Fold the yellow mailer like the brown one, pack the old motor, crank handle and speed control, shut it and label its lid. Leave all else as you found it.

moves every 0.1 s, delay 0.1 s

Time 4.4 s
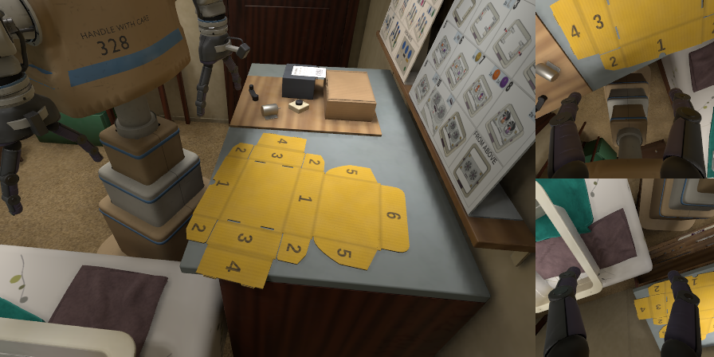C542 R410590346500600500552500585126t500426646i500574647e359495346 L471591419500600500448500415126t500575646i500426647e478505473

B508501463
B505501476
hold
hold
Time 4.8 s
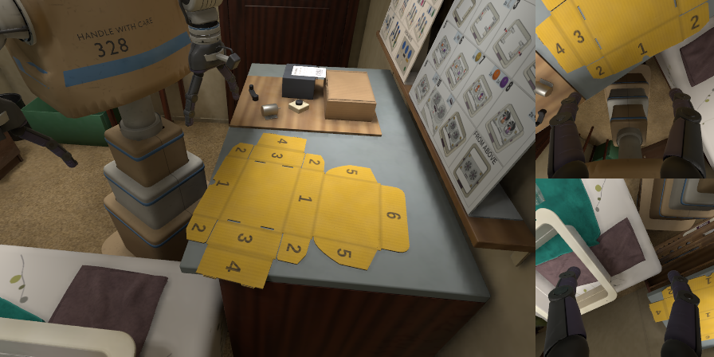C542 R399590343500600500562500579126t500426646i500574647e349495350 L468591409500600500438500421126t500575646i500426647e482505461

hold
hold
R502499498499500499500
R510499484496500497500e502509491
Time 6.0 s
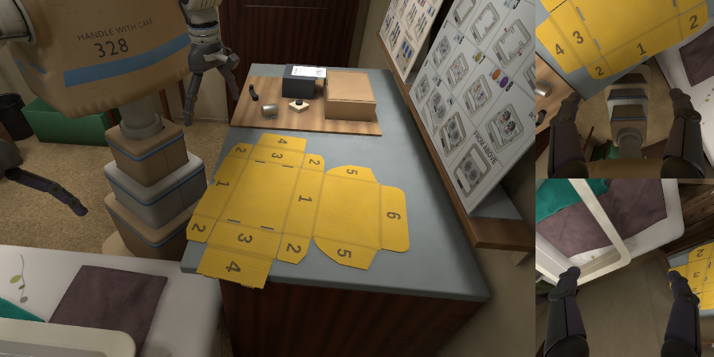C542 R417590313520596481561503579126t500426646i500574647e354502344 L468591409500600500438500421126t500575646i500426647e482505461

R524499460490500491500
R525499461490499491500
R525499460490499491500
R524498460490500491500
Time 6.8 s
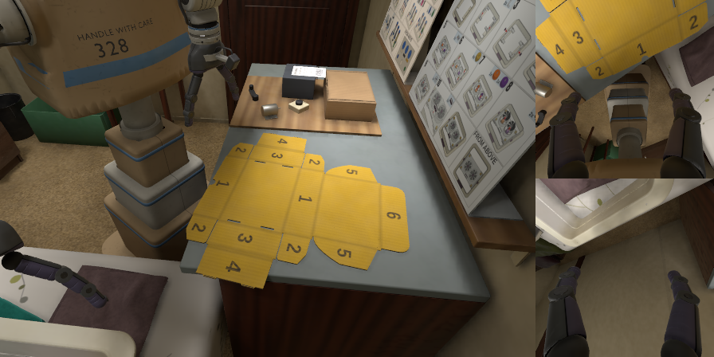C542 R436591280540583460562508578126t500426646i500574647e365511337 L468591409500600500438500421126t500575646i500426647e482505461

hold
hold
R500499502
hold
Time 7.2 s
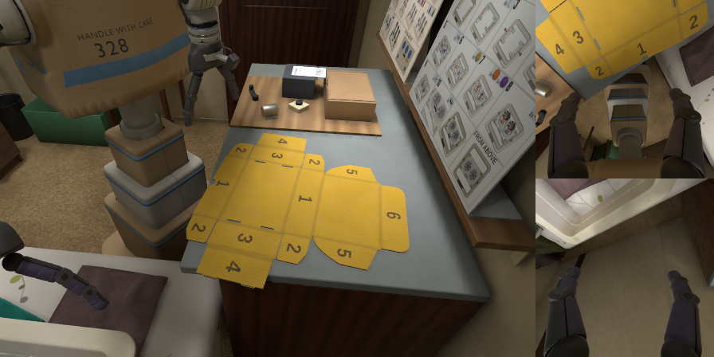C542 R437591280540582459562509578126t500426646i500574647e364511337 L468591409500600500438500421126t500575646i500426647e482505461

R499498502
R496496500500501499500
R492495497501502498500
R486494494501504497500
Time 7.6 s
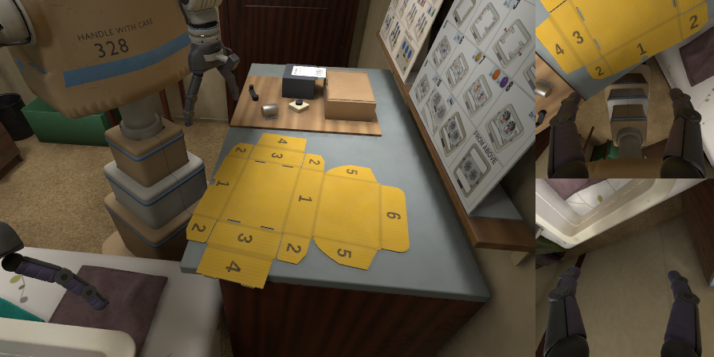C542 R436591280541582459562508578126t500426646i500574647e364512337 L468591409500600500438500421126t500575646i500426647e482505461

R480492491501506496500
R475491489502508494500
R471492488503509493500
R467494488504511492500e471508500
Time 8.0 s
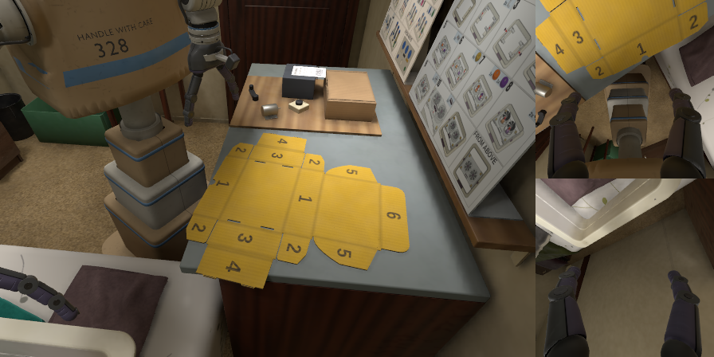C542 R428588275542580457569502572126t500426646i500574647e356513337 L468591409500600500438500421126t500575646i500426647e482505461

R464497490505512490500e468511501
R464501494506512488500e464516502
R466507498508512486500e463523503
R472511502510512485500
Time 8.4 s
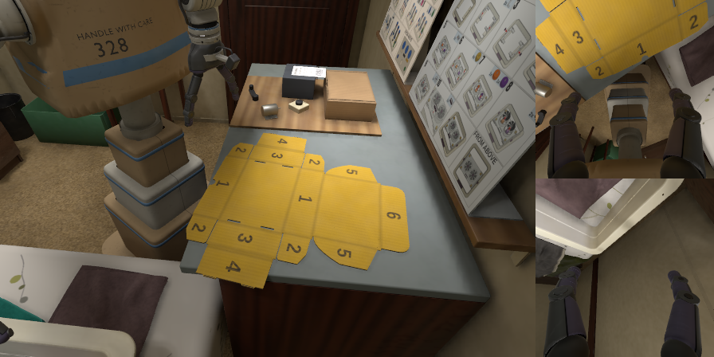C542 R414588270547577456579486559126t500426646i500574647e340518338 L468591409500600500438500421126t500575646i500426647e483505461

R480517508512511484500
R491521514513509482500e472541505
R502524521514507480500e478547506
R517525529516505478500e484555506
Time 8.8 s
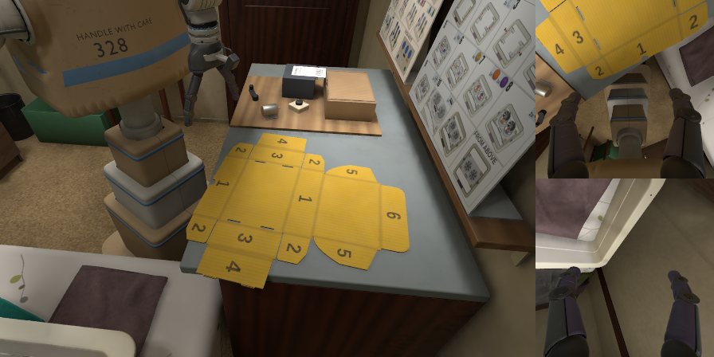C542 R405595273558571461580457541126t500426646i500574647e325533340 L468591409500600500438500421126t500575646i500426647e483505461

R532524535517502478500e495558505
R543520539516498481500
R553513541513494484500
R560506544511490486500
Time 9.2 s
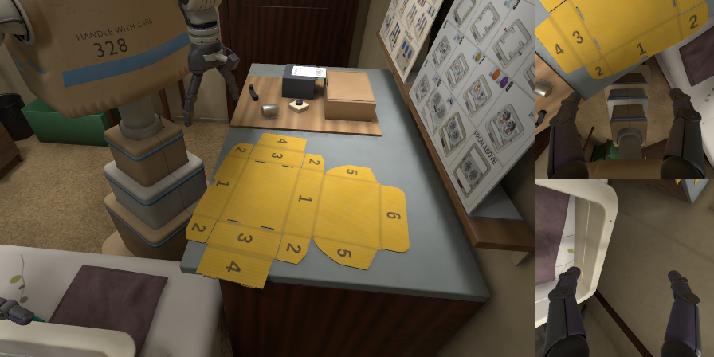C542 R419606287578558474563426524126t500426646i500574647e323557342 L468591409500600500438500421126t500575646i500426647e483505461

R570498551510486487500e540539494
R575489559508483489500e548528492
R575484567507480492500e554519491
R571485578508477495500e560511491
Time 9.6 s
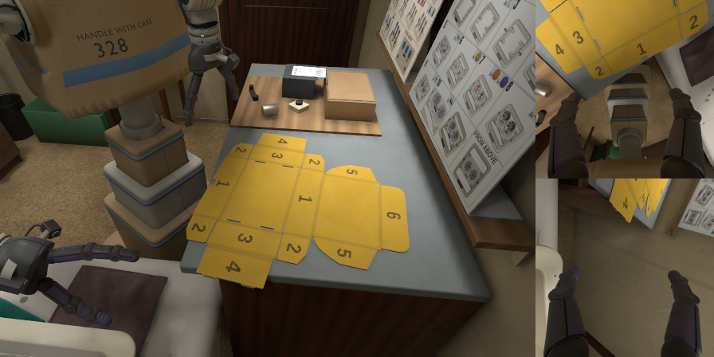C542 R449606309590544498543412521126t500426646i500574647e339574340 L468591409500600500438500421126t500575646i500426647e483505461

R563488587508475500500e563502492
R551490591505474505500e563490493
R538492587501474509500e562480495
R526494580497475511500e560473498
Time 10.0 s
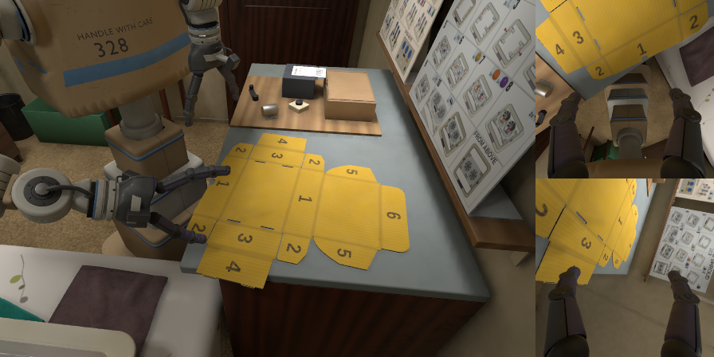C542 R477601346584541535534409525126t500426646i500574647e365575336 L468591409500600500438500421126t500575646i500426647e482505461

R515496571493477513500e557466502
R506498558489479514500e552460506
R500500545486482514500e547458510
R496502531483485514500e542457514
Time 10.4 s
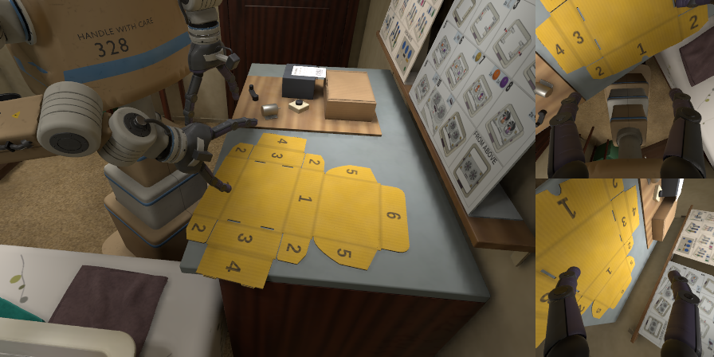C542 R484600378559559555537420546126t500426646i500574647e389562337 L468591409500600500438500421126t500575646i500426647e482505461

R492503518481488514500e537453516
R491502506479492513500e531452518
R490499496478495512500e526457520
R490496488479497510500e520460521
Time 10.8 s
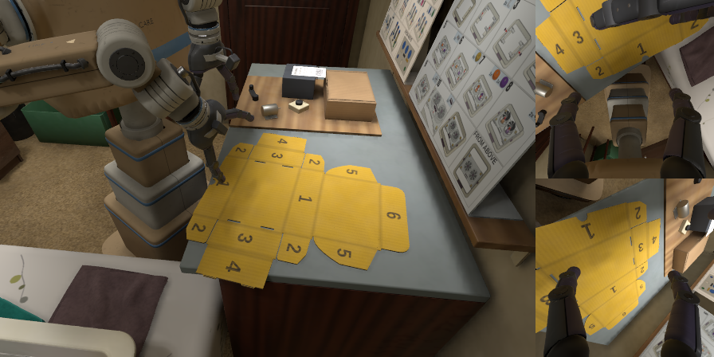C542 R481603386535583544541444572126t500426646i500574647e404542343 L468591409500600500438500421126t500575646i500426647e482505461

R491494482479499509500e517463522
R492491479480500508500e514465523
R493489478482502507500e511470522
R494488479484503505500e508476519
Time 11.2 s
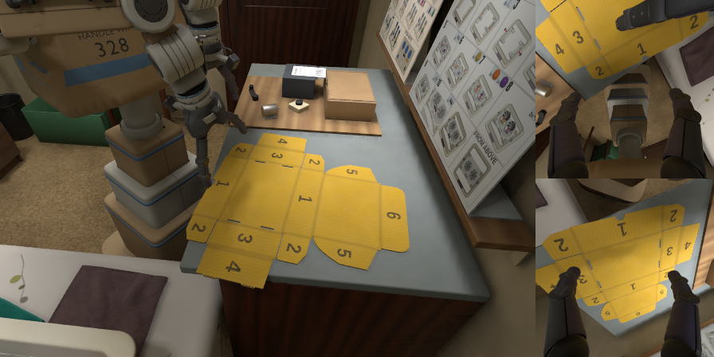C542 R477601377521596517545475586126t500426646i500574647e410526352 L468591409500600500438500421126t500575646i500426647e482505461

R495487482486502503500e506481516
R495488485489502502500e504485513
R496491488492502502500e504489511
R497493493495501502500
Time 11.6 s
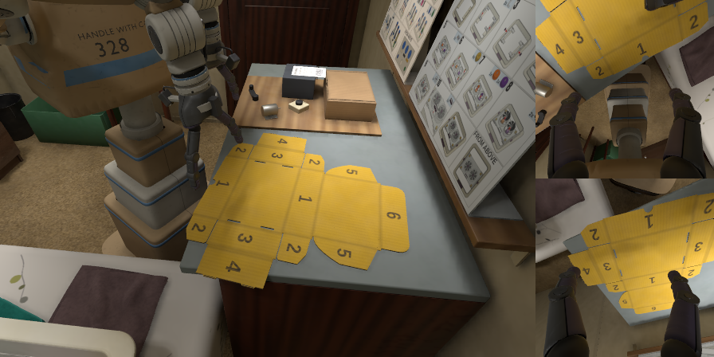C542 R475596368517599496549495587126t500426646i500574647e412517358 L468591409500600500438500421126t500575646i500426647e482505461

R499496498497501501500
hold
hold
hold
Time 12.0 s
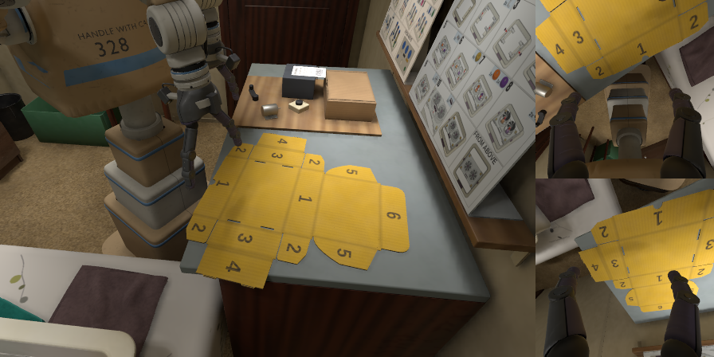C542 R475595366515599491550500586126t500426646i500574647e413515360 L468591409500600500438500421126t500575646i500426647e482505461

hold
hold
R498498502
R498497502
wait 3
R519499496500492500500e512502515 L501502501497487503500t500488500i500512500
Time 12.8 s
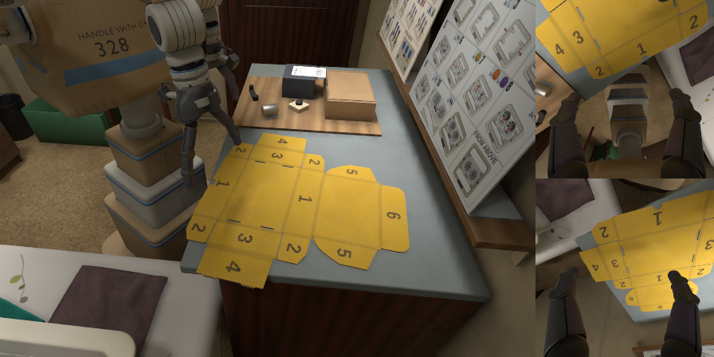C542 R474594366515599491550500586126t500426646i500574647e413514360 L468591409500600500438500421126t500575646i500426647e482505461

R538500490500485500500e526508531 L501506501494475507500
R546500488500483500500e533518541 L503508503492471508500t500489500i500511500
R542500489500483499500e533525545 L503507503492471508500t500493499i500510499
R527497494499488498500e521519532 L501506502492470508500t500494500i500511500
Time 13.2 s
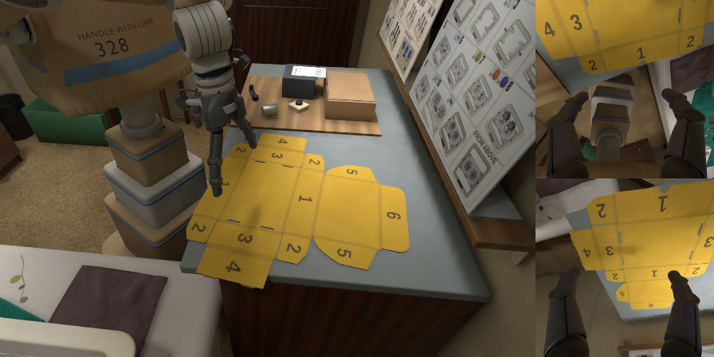C542 R487595362515599495535500594126t500426646i500574647e422518371 L469594409493599492464490407108t500562646i500438647e491509465

R510495499 L500506501493470508500t500495500i500511500
R500498500500499499500 L499507500493470508500t500494500i500512499
L500508500492470509500t500493500i500512495
L501508501492470509500t500492500i500512490
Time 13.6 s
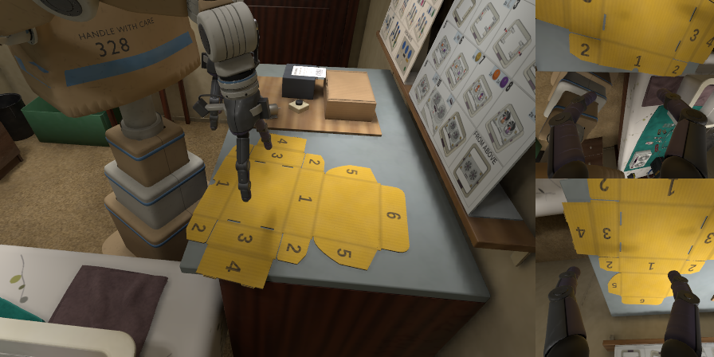C542 R495594360517599496525500597126t500426646i500574647e427522379 L470597409489597476510477403087t500555646i500451647e502516472

L500507501492469508500t500492500i500513486
L500507501493469508500t500492497i500511489
L500507500493470508500t500492493i500503494
L500508500492470508500t500492490i500502498e505510503
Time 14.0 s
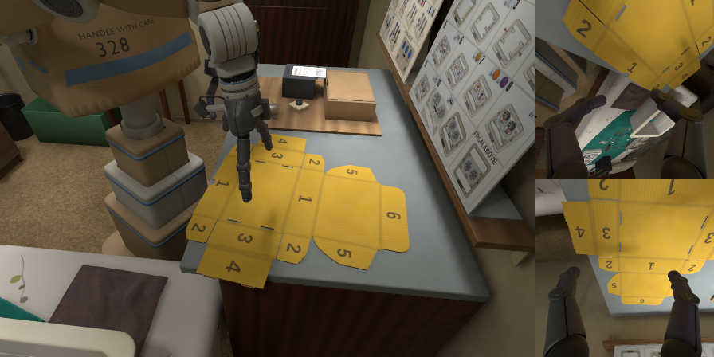C542 R495595360517598496524500597126t500426646i500574647e427522379 L470600409491591460554471421059t500544645i500469633e508524477

R497499501 L500507500493471508500t500488487i500502499e502509499
L499504501495481506500t500490491e501506499
L498501501498492502500t500494500i500507498e501504499
Lt500507505i500501500
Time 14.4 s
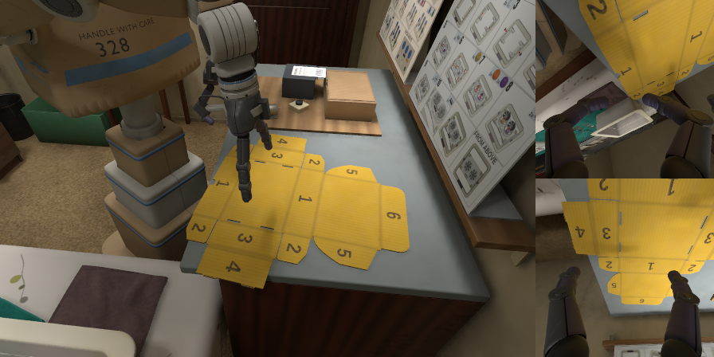C542 R495595360517598496524500597126t500426646i500574647e427522379 L471604408499586450583472451043t500531632i500471631e510527477

Lt500503499
Lt500499495
Lt500495495
R496498500 L498498500t500496498
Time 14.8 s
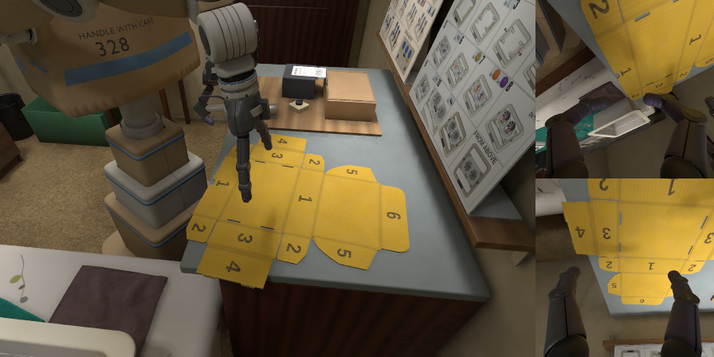C542 R495595360517598496524500597126t500426646i500574647e427522379 L471604408500586449583472452043t500532632i500473630e509528477

L498497500t500497499i500506498
R496499500 Lt500499500i500499500
L498499501i500499500
Li500497501
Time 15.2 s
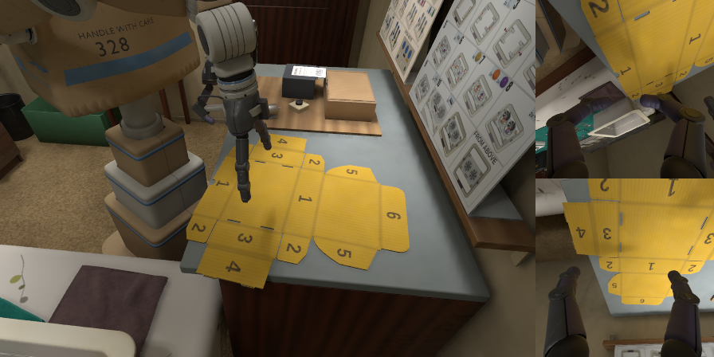C542 R495594360517598496524500597126t500426646i500574647e426522378 L471603408500586449583472452037t500528630i500475630e509527476

hold
R497507501 L495504503499500499500
R496525501 L488514507498500497500
R496539501 L482523510497500494500
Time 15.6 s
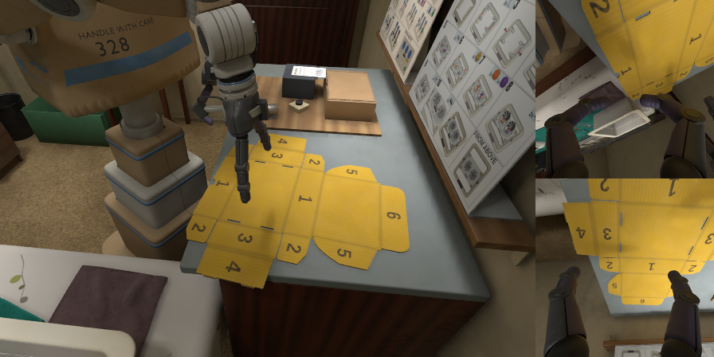C542 R494596360517598496525500597126t500426646i500574647e426522378 L470604409500586449583472452039t500528630i500472631e509528476

R496543500 L480526511497500493500
R495542501 L483520509497500495500
R496540501 L491509505
R497536501 L497501502
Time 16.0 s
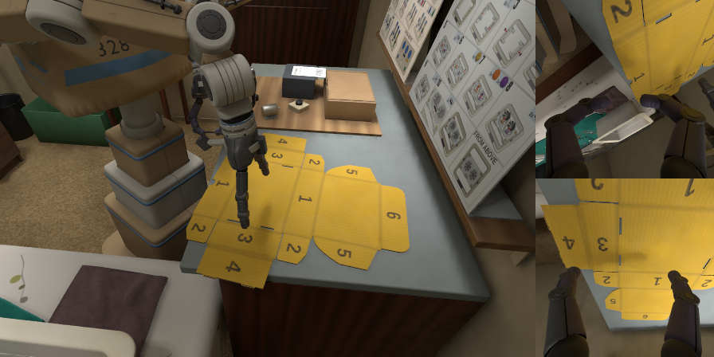C542 R493614360517599496524499597126t500426646i500574647e427532374 L463614412507583445580463454039t500528630i500472631e503533466

R498530502
R498523501
R498517501
R498512501
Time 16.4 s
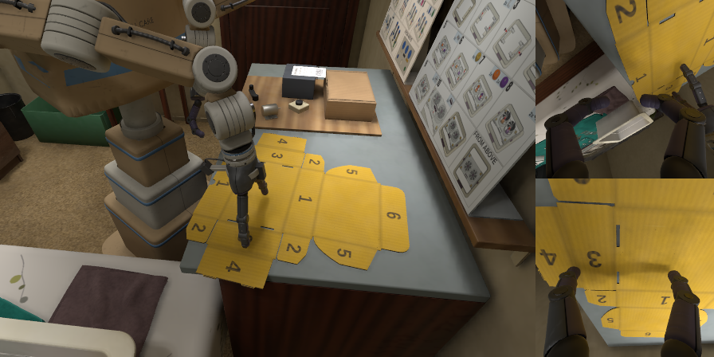C542 R493628360517599496525499597126t500426646i500574647e428541373 L463615413507583445580463454039t500528630i500472631e503534465

hold
R498502501
hold
hold
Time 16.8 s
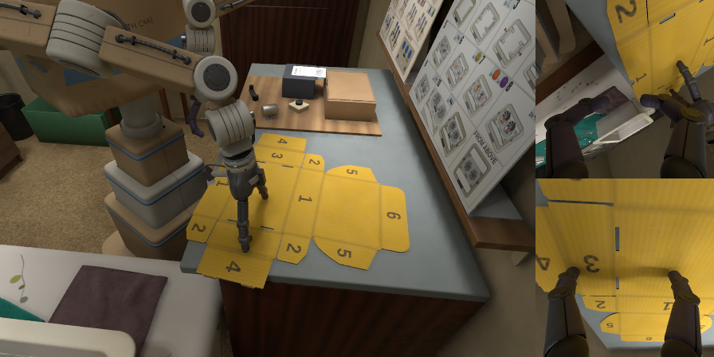C542 R493631360517598496525500597126t500425646i500574647e429543374 L462615413507583445580462454039t500528630i500472631e503534465

R489503503500503500500
R481503505500506500500
R476503507500506501500t500502501
R475502507500506501500i500497501
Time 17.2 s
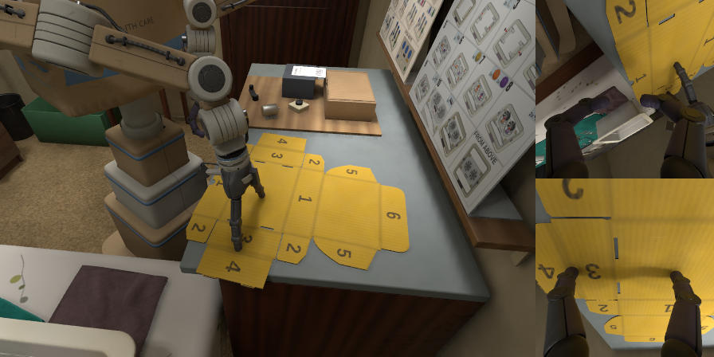C542 R489631361517598494530500595126t500423645i500577645e426541369 L463615413507583445580463454039t500528630i500472631e503534465

R475502507501507501500t500504502i500496502
R476502507501507500500i500495502
R477502507501506501500t500505502i500494503
R476502507501506501500
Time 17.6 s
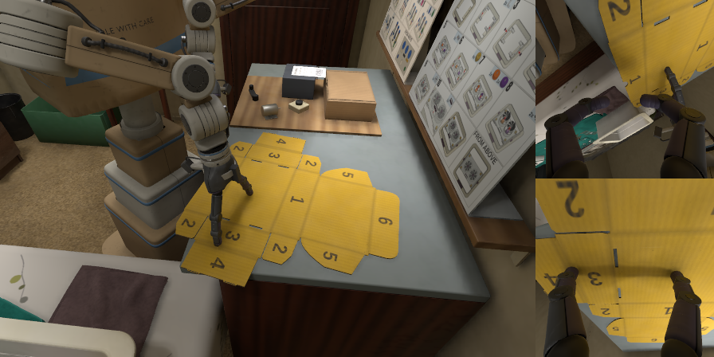C542 R480631364517598493539500592126t500423645i500577645e421538361 L463615413507583445580463454039t500528630i500472631e503534465

R476502506501507501500t500506502i500493503
R478502506501506501500
R485502504501504500500t500506502i500492503
R493502502
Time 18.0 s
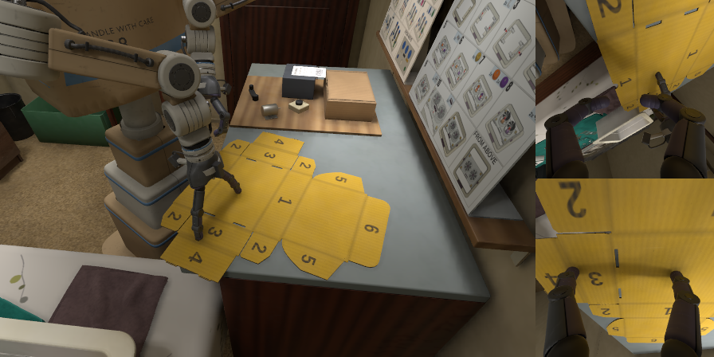C542 R472631366516598491547500588126t500424646i500577646e417537355 L462615413507583445580463454039t500528630i500472631e503534465

Ri500492503
Rt500506502
R497501501i500491503
R497494501
R500487500501500501500
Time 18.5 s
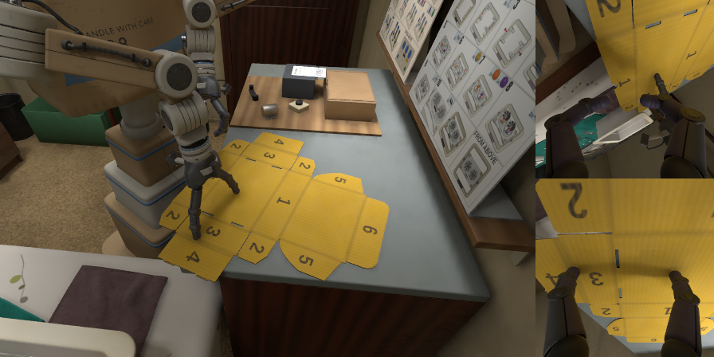C542 R471631366516598491547500588126t500426646i500574647e416536355 L463615413507583445580463454039t500528630i500472631e503534465

R518487492500497500500t500502501i500497501
R532494486500493500500t500497499i500504498
R524506491t500496499i500506498
R508514497t500496499
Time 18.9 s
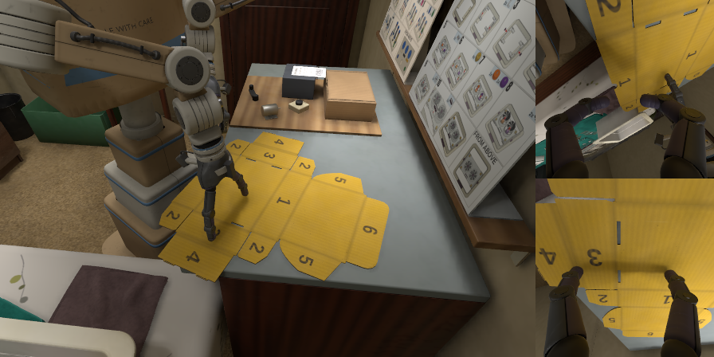C542 R480628362516599493542500591125t500428647i500570648e419536359 L462615413507583445580463454039t500528630i500472631e503534465

R500511500
R497504501
R492504503500503500500
R487504504500506500500
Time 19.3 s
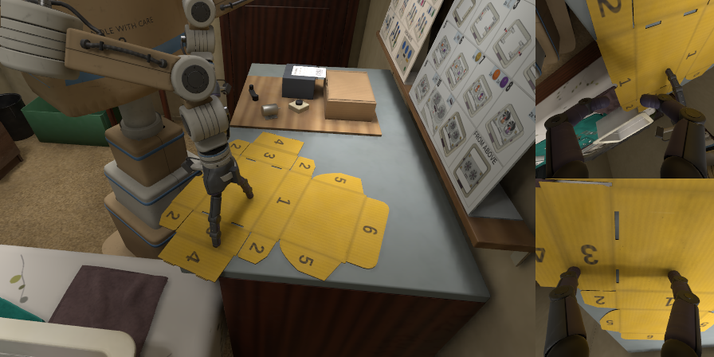C542 R481631362516598493542500591126t500425646i500574647e421539361 L462615413507583445580462454039t500528630i500472631e503534465

R483504507500507500500t500501500
R482503507500508501500
R486503505
Ri500497501
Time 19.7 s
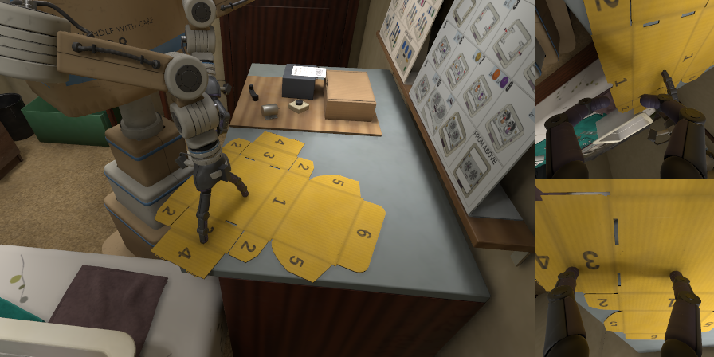C542 R476631364516598491551500586126t500424645i500576646e418538357 L462615413507583445580463454039t500528630i500472631e503534465

Rt500503501
Ri500496502
Ri500495502 L498502500
R497506502499497501500t500503501 L495514497500499500500
R497509502497495502500i500494502 L493527494500498500500
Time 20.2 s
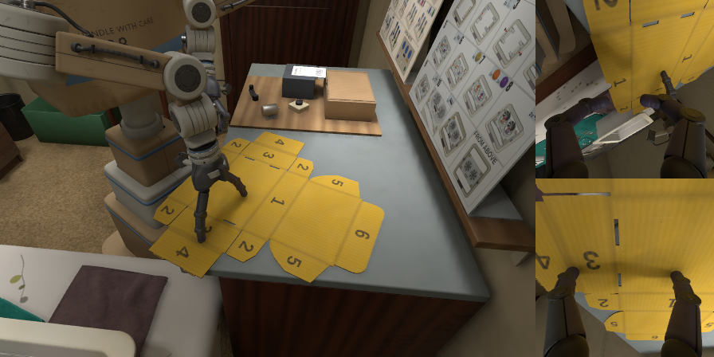C542 R475631364515598490551500586126t500424645i500577645e418538357 L462615413507583445580463454039t500528630i500472631e503534465

R496510503497495503500t500503501i500493503 L493532493500498500500e493527491
Rt500503501i500491504 L494532494500498500500e494527493
Ri500490504 L497528497
Rt500504502i500489505 L502523498
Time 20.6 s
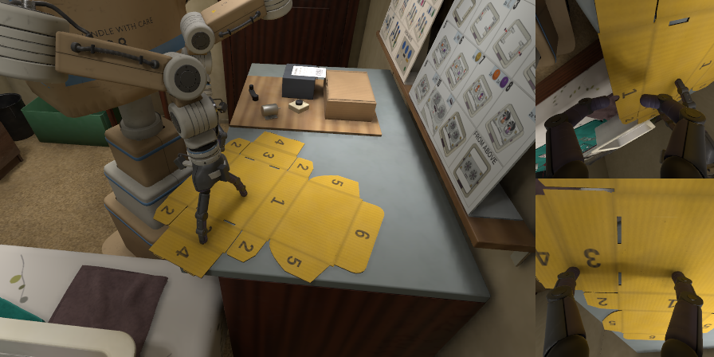C542 R476631363516598490549501587126t500425645i500578645e418538357 L460629410509584446582463456039t500529630i500472631e500545461

Ri500488505 L511514495
Ri500488505 L518504491
Ri500487505 L515492493500500502500
Rt500505502 L509482496501500503500
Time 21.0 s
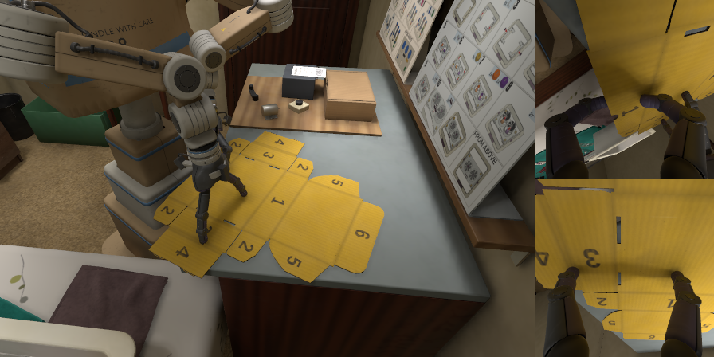C542 R476631363516598490549501587126t500424646i500578645e418538357 L464636407509584446582463456039t500528630i500472631e503552464

R495510503497498503500i500486505 L506477497502500504500
Ri500485505 L506477496502500505500i500503499
Rt500506502 L509478495502500505500i500506498
Ri500484506 L512481493503500505500i500508497
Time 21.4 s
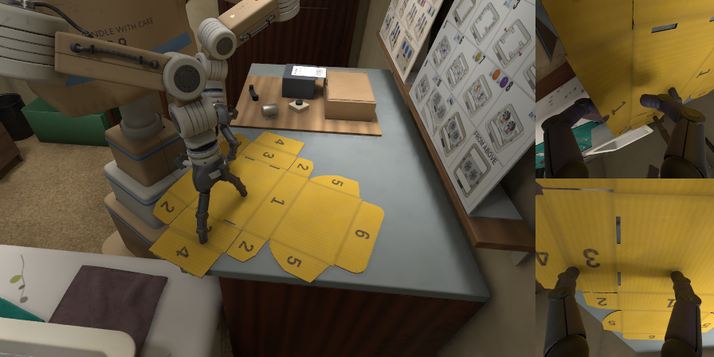C542 R476631363516598490549501587126t500424645i500577645e418538357 L467629405504585448584468455045t500529630i500467633e506546468

Rt500507503i500483506 L515484492503500505500i500509496
L517486491502500505500i500510496
Ri500482506 L520490489502500505500i500510496e507493510
R495510503 L521495489502500505500i500511495e503496507
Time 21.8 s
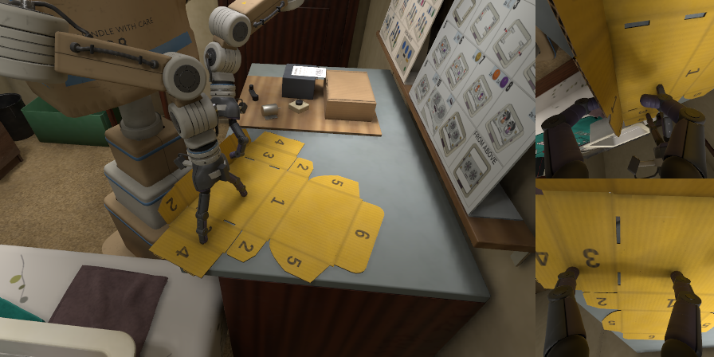C542 R476631363516598490549501587126t500424646i500577645e418538357 L473623402498587451585476454044t500529630i500468632e509542473

Rt500507503i500481507 L521500489503499505500
Rt500508503i500480507 L520504490503499505500i500511496
L519508490502500505500i500511496
R495510503i500479506 L518512492502500504500
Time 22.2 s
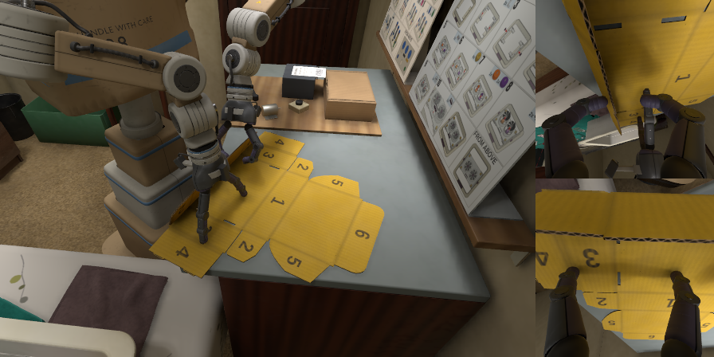C542 R476631363516598490548500587126t500424646i500577646e418538357 L481623398491589455587485453042t500529630i500470630e510542474

L511511496
Rt500509502i500478506 L505510499501499500500
Li500509500
Ri500478506 Li500509502
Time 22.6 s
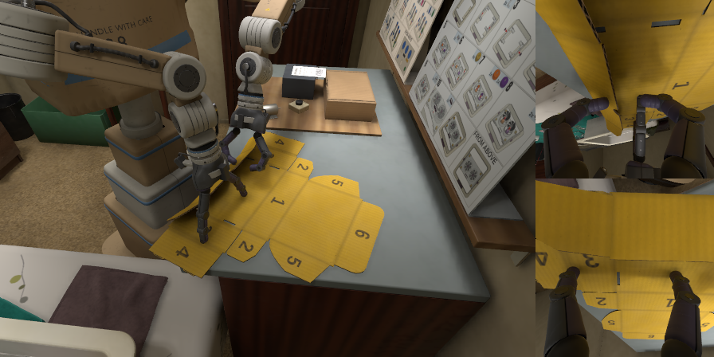C542 R476631364516598490549500587126t500425646i500576646e418538357 L484627396487589457587490453040t500529630i500472626e510544474

Rt500508503 Li500508504
Ri500477506
Li500508505
Li500507505
